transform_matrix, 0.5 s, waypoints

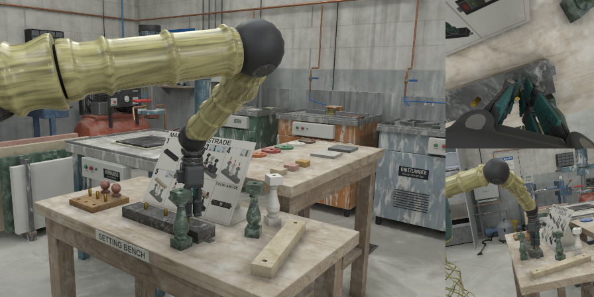R 710 -196 836, -1 0 -100, -65 -76 1, 11. Base. Camera -279 -960 1271, 82 54 -19, 55 -83 1
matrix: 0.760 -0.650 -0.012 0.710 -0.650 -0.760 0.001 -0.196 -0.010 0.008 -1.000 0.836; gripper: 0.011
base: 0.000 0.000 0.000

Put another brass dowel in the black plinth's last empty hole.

matrix: 0.768 -0.640 -0.011 0.710 -0.640 -0.769 0.002 -0.196 -0.010 0.006 -1.000 0.808; gripper: 0.000
base: 0.000 0.000 0.001
